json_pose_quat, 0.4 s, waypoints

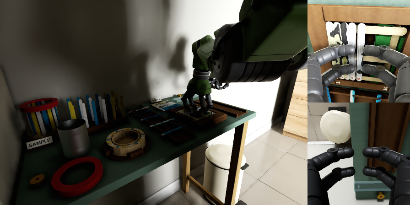R 465 -248 70, 0 0 -100, -2 100 0, 12, tips 18 -14 131, 18 14 130, -18 14 131, -18 -14 130. L 409 -24 20, 12 1 -99, -99 -3 -12, 12, tips 18 14 130, 18 -14 130, -18 -14 130, -18 14 130. Base. Camera -18 440 280, 81 -50 -33, -54 -84 -4
{"right": {"position": [0.465, -0.248, 0.070], "rotation": [0.002, 0.011, -1.000, -0.002], "gripper": 0.012, "thumb": [0.018, -0.014, 0.131], "index": [0.018, 0.014, 0.130], "middle": [-0.018, 0.014, 0.131], "ring": [-0.018, -0.014, 0.130]}, "left": {"position": [0.409, -0.024, 0.020], "rotation": [0.044, -0.717, 0.695, -0.040], "gripper": 0.012, "thumb": [0.018, 0.014, 0.130], "index": [0.018, -0.014, 0.130], "middle": [-0.018, -0.014, 0.130], "ring": [-0.018, 0.014, 0.130]}, "base": [0.000, 0.000, 0.000]}

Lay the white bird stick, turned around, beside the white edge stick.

{"right": {"position": [0.466, -0.248, 0.070], "rotation": [0.002, 0.007, -1.000, -0.002], "thumb": [0.018, -0.014, 0.130], "index": [0.018, 0.013, 0.130], "middle": [-0.018, 0.014, 0.130]}, "left": {"position": [0.413, -0.023, 0.019], "thumb": [0.018, 0.013, 0.130], "index": [0.018, -0.015, 0.131], "ring": [-0.018, 0.013, 0.130]}}
